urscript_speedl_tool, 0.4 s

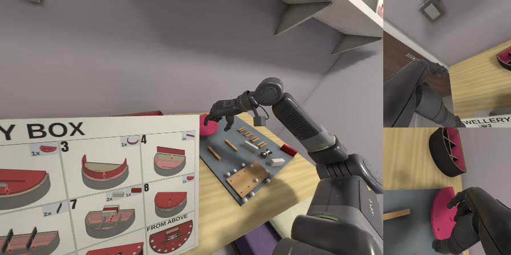R 158 284 422, 10 95 30, -98 3 21, 46, tips 15 5 124, 15 89 126, 6 43 74, -10 40 66, -21 39 59. L -283 -17 138, 0 100 0, 60 0 -80, 96, tips 15 12 123, 23 -106 124, 6 -106 125, -10 -40 67, -21 -39 60. Base. Head -38 22. Camera 388, 12 59 80, 98 -20 0

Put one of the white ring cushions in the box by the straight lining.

speedl(in_tool([-0.033, -0.232, 0.031, 0.18, -0.24, 0.59]), a=5) # right
rq_move(132) # right
set_thumb([0.000, 0.000, 0.000]) # right
set_index([0.000, 0.000, 0.000]) # right
set_middle([0.000, 0.000, 0.000]) # right
set_ring([0.000, 0.000, 0.000]) # right
set_little([0.000, 0.000, 0.000]) # right
speedl(in_tool([0.000, 0.000, 0.000, 0.00, 0.00, 0.00]), a=5) # left
rq_move(0) # left
set_thumb([0.000, 0.000, 0.000]) # left
set_index([0.000, 0.000, 0.000]) # left
set_middle([0.000, 0.000, 0.000]) # left
set_ring([0.000, 0.000, 0.000]) # left
set_little([0.000, 0.000, 0.000]) # left
set_base([0.000, 0.000, 0.000])
set_head([0.00, 0.00])
